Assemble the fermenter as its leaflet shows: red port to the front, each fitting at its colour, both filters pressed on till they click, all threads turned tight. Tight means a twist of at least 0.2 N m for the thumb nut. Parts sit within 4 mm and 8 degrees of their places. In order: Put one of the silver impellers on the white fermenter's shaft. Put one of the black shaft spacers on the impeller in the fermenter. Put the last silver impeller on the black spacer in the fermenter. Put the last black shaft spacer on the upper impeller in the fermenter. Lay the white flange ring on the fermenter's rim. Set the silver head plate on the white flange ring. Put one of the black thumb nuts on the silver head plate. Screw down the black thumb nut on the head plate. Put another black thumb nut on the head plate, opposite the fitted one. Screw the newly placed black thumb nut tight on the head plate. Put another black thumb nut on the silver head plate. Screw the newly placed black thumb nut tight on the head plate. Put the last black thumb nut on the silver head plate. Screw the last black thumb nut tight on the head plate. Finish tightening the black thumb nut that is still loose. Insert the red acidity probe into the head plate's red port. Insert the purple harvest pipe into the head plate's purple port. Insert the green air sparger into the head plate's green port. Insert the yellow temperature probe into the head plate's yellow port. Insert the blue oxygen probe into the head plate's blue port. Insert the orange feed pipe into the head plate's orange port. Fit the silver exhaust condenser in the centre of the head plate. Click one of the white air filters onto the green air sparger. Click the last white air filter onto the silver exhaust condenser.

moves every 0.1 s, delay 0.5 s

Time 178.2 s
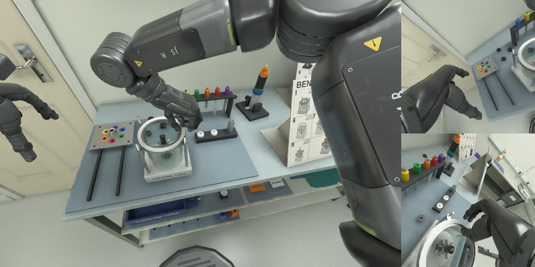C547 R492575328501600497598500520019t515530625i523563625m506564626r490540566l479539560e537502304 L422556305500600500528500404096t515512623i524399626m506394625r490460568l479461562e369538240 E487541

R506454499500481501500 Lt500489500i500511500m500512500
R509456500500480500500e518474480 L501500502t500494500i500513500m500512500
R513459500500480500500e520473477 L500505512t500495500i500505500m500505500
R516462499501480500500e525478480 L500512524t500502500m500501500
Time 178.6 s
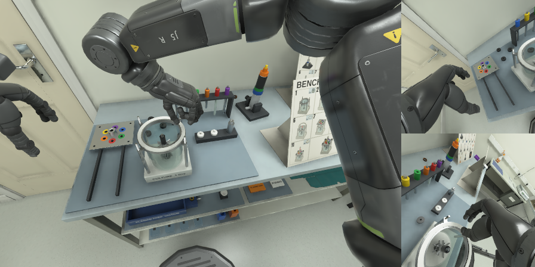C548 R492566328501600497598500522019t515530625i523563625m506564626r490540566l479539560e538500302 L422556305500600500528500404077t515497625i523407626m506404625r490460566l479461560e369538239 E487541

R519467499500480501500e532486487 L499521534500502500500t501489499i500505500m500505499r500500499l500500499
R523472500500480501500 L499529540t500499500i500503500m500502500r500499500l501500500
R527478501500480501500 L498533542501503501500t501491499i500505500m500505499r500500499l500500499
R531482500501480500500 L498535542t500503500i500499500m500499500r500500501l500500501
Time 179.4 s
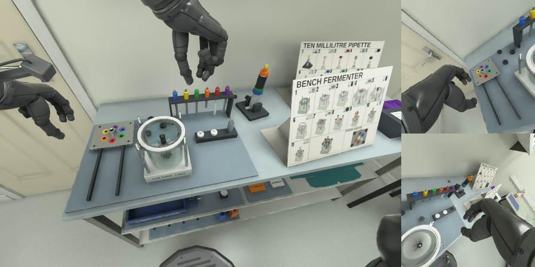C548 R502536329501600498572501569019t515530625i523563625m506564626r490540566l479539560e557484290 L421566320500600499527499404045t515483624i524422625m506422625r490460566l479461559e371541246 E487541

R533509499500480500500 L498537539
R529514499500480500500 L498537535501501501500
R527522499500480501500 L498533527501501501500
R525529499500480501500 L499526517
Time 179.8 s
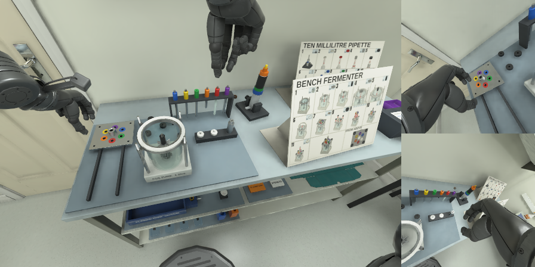C548 R518532328500600499547501588019t515530625i523563625m506564626r490540566l479539560e583487286 L420582339500600499523499403048t515484624i524421625m506421625r490460566l478461560e375549256 E487541

R519535499500481500500 L500514508
R513537498501481500500
R507535498500484500500
R504529499500487501500 L499499499
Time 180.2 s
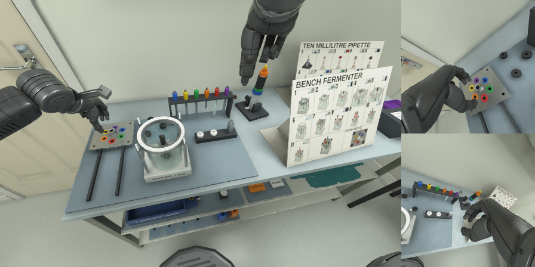C548 R529537328501600499524501597019t515530625i523563625m506564626r490540566l479539560e597495285 L420596352500600499520499402048t515485624i524421625m506421625r490460566l478461560e379553262 E487541

R501516499
hold
R499499499500500500500
hold
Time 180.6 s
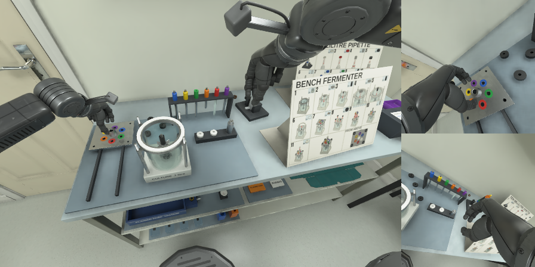C548 R536553328500600500495500600019t515530625i523563625m506564626r490540566l479539560e614512283 L419601355499600500520500402048t515485624i524421625m506421625r490460566l478461560e381557264 E487541

Lt500499500
L500504499t500494500i500506500m500505500
L501513498500500499500t500488500i500512500m500511500
L501519498t500489500i500512500m500511500
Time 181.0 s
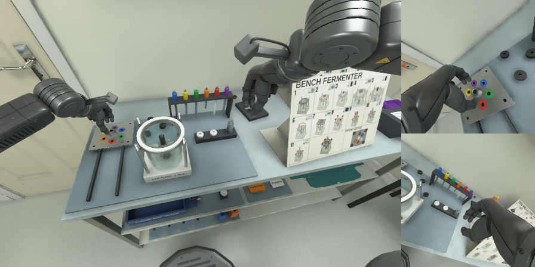C548 R536557328500600500489500599019t515530625i523563625m506564626r490540566l479539560e616515283 L419601355499600500520500402048t515485624i524421625m506421625r490460566l478461560e381557264 E487541

L500518499t500490500i500512500m500511500
L500512499t500491500i500512500m500511500
Li500501500m500510500
Lt501489496i499506497m500503498r500500498l500500498
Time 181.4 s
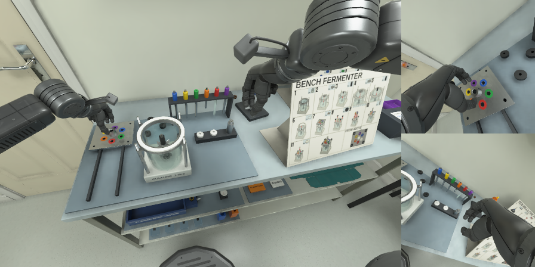C547 R536557328500600499489501599019t515530625i523563625m506564626r490540566l479539560e616515283 L419602355499600500520500402042t515482624i524424625m506424625r490460566l478461560e381557264 E487541

Lt503476491i497512495m500508495r500500497l501500497
Lt504467485i497517493m499513492
Lt504473489i498515495m499512494r500500497l501499497
Lt504478492i498513496m500509496r500500497
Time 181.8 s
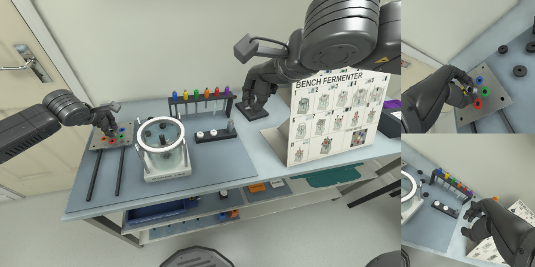C548 R536557328500600499489501599019t515530625i523563625m506564626r490540566l479539560e616515283 L419609355500600500520500402021t515472625i524436627m506437626r490460566l478461560e381560264 E487541

Lt505476490i498515495m500511495r500500497l501500498
Lt506472488i497516494m500512494r500500497l500500498
L500496499t505480493i498513496m500509496l500500498
L500485499m500508497r500499497l500500498e499490501
L500470500t505477491i497514495m500510496l500499498
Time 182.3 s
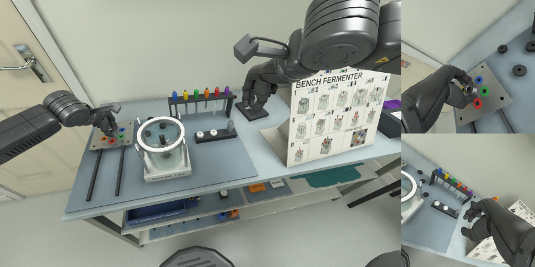C547 R536557328500600499489501599019t515530625i523563625m506564626r490540566l479539560e616515283 L419609355500600500520500402018t514469623i524436625m505437624r490460563l479460556e381560264 E487541

L500452500t503473489i497516494m499511495r500499498l500499498
L501442499t503470487i497518493m499512494r499499498
L501437499l500499499
L503439498r499499499e503473506
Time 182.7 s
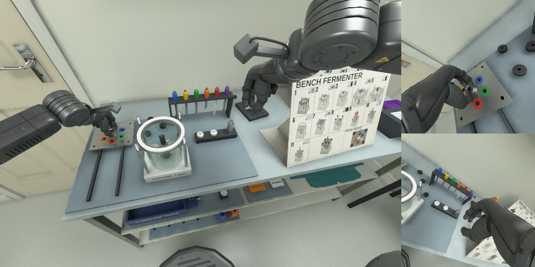C548 R536557328500600499489501599019t515530625i523563625m506564626r490540566l479539560e616515283 L419608354500600499520499402019t516470624i524435625m506437624r490460559l479460553e381559263 E487541

L508440496m500511495r500498499e505473507
L515443492e507474508
L528451485e509477509
L539462479e510481510
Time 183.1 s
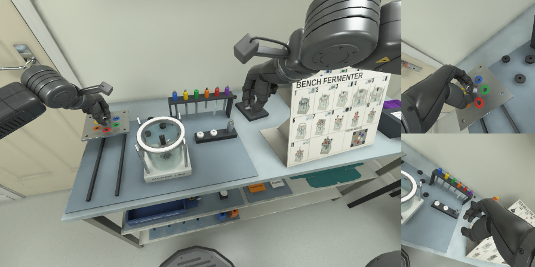C548 R536557328500600499489501599019t515530625i523563625m506564626r490540566l479539560e616515283 L419591355500600500520500402018t517469623i524435625m506437624r490459557l478459552e381553264 E487541

L546475476e511486511
L550486474e513489513
L553493473t502471488i497519493e515492515
L552497473e518492517
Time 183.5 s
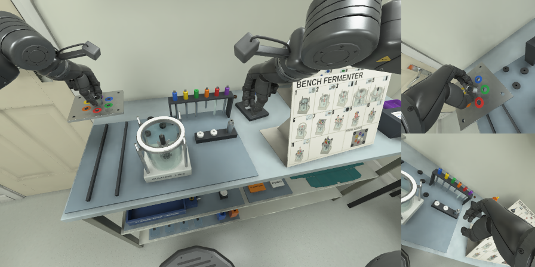C548 R536557328500600499489501599019t515530625i523563625m506564626r490540566l479539560e616515283 L423568352500600500520500402018t517469623i524435625m506437624r490457556l478458551e383543266 E487541

L552498473e522491519
L552498473e524492520
L550499474e527490520
L546501476e527492519
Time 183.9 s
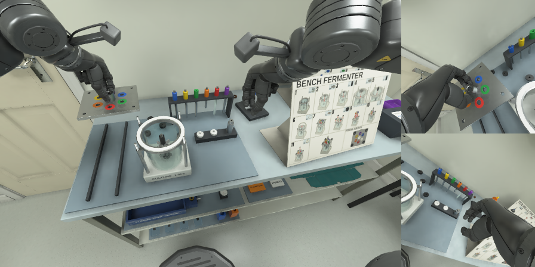C548 R536557328500600499489501599019t515530625i523563625m506564626r490540566l479539560e616515283 L442560343500600500520500402018t517469623i524435625m506437624r490457556l478458551e387537271 E487541

L536503481e520488512
L525504486e514485506
L511502492e506488501
L503500496
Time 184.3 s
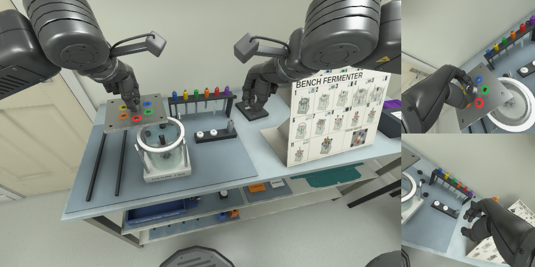C548 R536557328500600499489501599019t515530625i523563625m506564626r490540566l479539560e615515283 L465560331500600500520500402018t516469623i524435625m506437624r490457556l478458551e398533280 E487541

hold
hold
hold
hold
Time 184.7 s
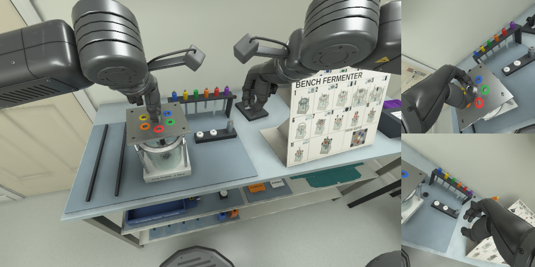C548 R536557328500600499489501599019t515530625i523563625m506564626r490540566l479539560e615515283 L476562325500600500520500402018t516469623i524435625m506437624r490457556l478458551e404529283 E487541

hold
Lt501471488
hold
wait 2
L499498498501501499500
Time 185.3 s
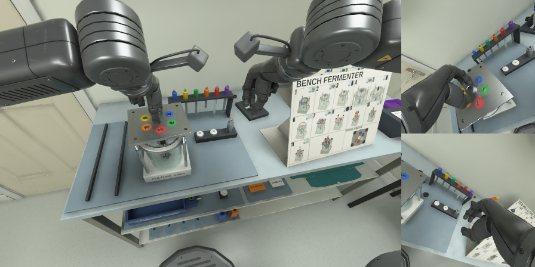C548 R536556328500600499489501599019t515530625i523563625m506564626r490540566l479539560e615515283 L476562325500600500520500402018t516469623i524435625m506437624r490457556l478458551e405527283 E487541

L498498498501502499500
hold
L499499499500502500500
L500499499501502499500
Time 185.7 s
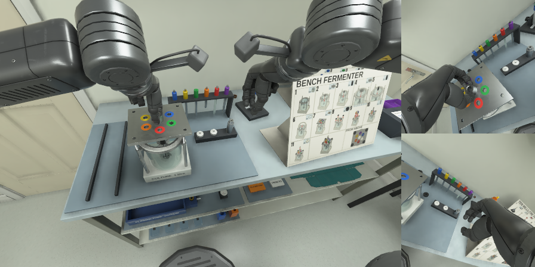C548 R536556328500600499489501599019t515530625i523563625m506564626r490540566l479539560e615515283 L476562325500600500520500402018t515469623i524435625m506437624r490457556l478458551e405527283 E487541

L499499498501502499500
L499499498501502499500
L498499498500502500500
L498499499500502500500
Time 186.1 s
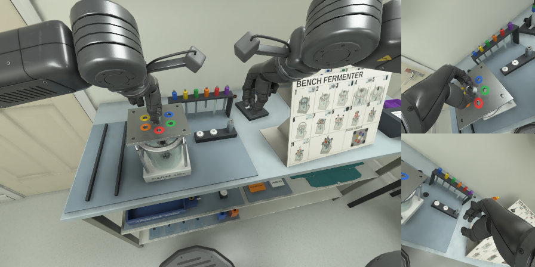C548 R536556328500600499489501599019t515530625i523563625m506564626r490540566l479539560e615515283 L476562325501600500518500402018t515469623i524435625m506437624r490457556l478458551e403528282 E487541

L499499499500502499500
L499499499501502499500
L499498498501502499500
L499498498501502499500t504472488m500511495
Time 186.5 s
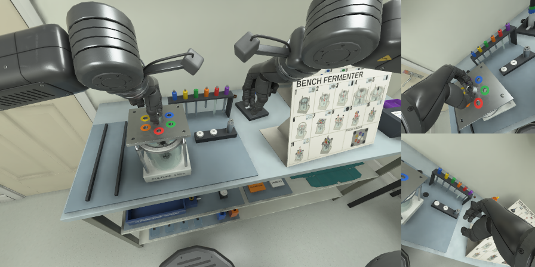C548 R536556328500600499489501599019t515530625i523563625m506564626r490540566l479539560e615515283 L476563325502600501516501401018t514469623i524435625m506437624r490457556l478458551e402529282 E487541

L499499498501502499500
L499500499501502500500
L499500499500502500500
L499501499
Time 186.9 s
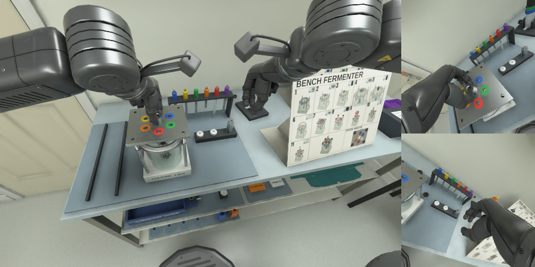C548 R536556328500600499489501599019t515530625i523563625m506564626r490540566l479539560e615515283 L476563325502600501513501401018t514469623i524435625m506437624r490457556l478458551e401530282 E487541

L499503499
L499504499
L499504498
L499503498
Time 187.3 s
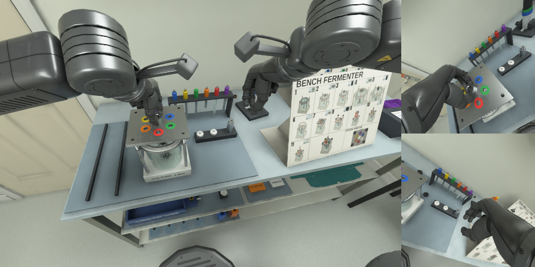C548 R536556328500600499489501599019t515530625i523563625m506564626r490540566l479539560e615515283 L476564325503600502510502401018t515469623i524435625m506437624r490457556l478458551e400531281 E487541

L499503498
L499503499
L499504499
L499504499
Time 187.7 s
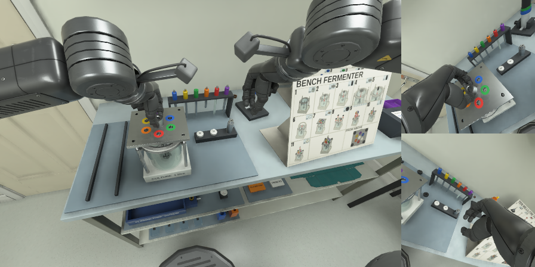C548 R536556328500600499489501599019t515530625i523563625m506564626r490540566l479539560e615515283 L475566325503600502509501400018t515469623i524435625m506437624r490457556l478458551e400532281 E487541

L500504498
L500504498
L499503498
L499501499
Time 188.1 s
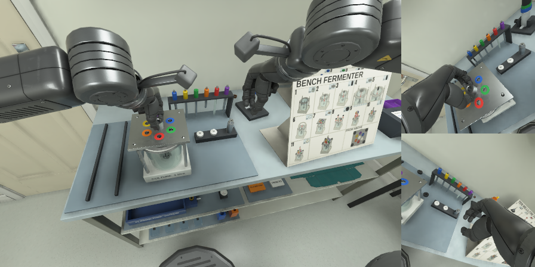C548 R536556328500600499489501599019t515530625i523563625m506564626r490540566l479539560e615515283 L475568325503600502509501400018t515469623i524435625m506437624r490457556l478458551e399534281 E487541

hold
L499498499
hold
hold
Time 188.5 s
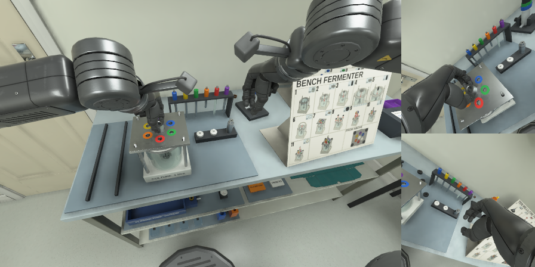C548 R536556328500600499489501599019t515530625i523563625m506564626r490540566l479539560e615515283 L475570324503600502509501400018t515469623i524435625m506437624r490457556l478458551e399535281 E487541

hold
Li497520492m499511496
hold
L499499499t503477491i498516494m500508497
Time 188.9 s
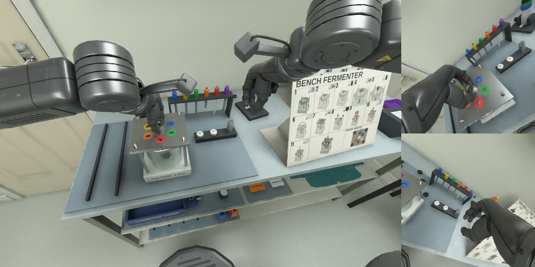C548 R536556328500600499489501599019t515530625i523563625m506564626r490540566l479539560e615515283 L475571325503600502509501400018t515469623i524435625m506437624r490457556l478458551e399535281 E487541

Lt501491498i499506499m501503499
Lt500501500i500499500m501499500
Li499498500m500499500
Lt500501500i500498500m500498500
Lt500501500i500498500m500498500
Lt500505500i500496500m500494500r500501501l500500501
Lt500508500i500494500m500493500r500502504l501502503
Li500496500r500501503l501502505
Lt500504501m500497501r500501506l500501504
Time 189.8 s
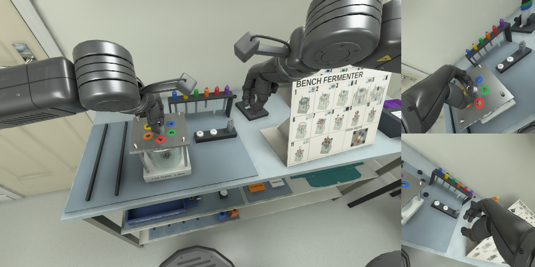C548 R536556328500600499489501599019t515530625i523563625m506564626r490540566l479539560e615515283 L475571325503600502509502400022t515471624i524434626m506436625r490457556l478458551e399535281 E487541

Ll500501502
Ll500500502
Lt500499500r500500502
Lr500500502l500500502
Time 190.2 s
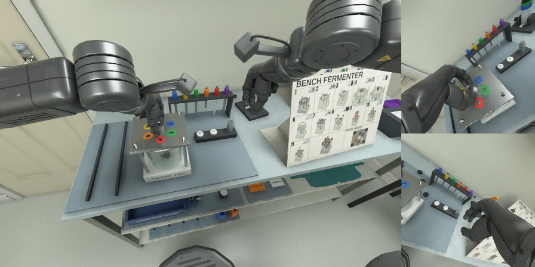C548 R536556328500600499489501599019t515530625i523563625m506564626r490540566l479539560e615515283 L475571325503600502509501400034t515477624i524428626m506429625r490458558l478460553e399535281 E487541

Lr500500502
Ll500500502
R499496498e500502502 L500497498r500501501l501500501
R499490498e500506507 L500490498501500500500r500501501l501500501e502506501
R500482498501500500500e500506510 L500481498e505507501
